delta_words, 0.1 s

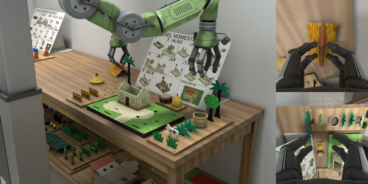R 243 347 1136, 0 100 0, -73 0 -69, 58, tips 18 -37 147, 18 36 147, -18 36 147, -18 -36 147. L -105 484 1737, 0 100 0, 91 0 40, 24, tips 19 20 146, 18 -20 147, -18 -20 147, -18 20 146. Base. Camera 535, 0 35 93, 100 0 0

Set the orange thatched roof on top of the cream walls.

R right 1 tipaway 0 open 1t500500500i500500500m500500500r500500500 L down 9 tipaway 0 open 1t500499500i500499500m500500500r500499500 B500500500
